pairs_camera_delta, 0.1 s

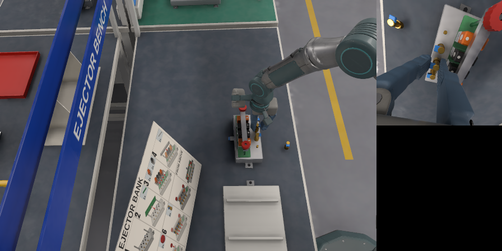R 252 3 1367, 4 56 83, -100 1 4, 19. Base. Camera 1227, -6 -56 -83

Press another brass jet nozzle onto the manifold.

position x=+0 y=+2 z=+3 grip=-10 | base forward=+0 left=+0 turn_left=+0.0
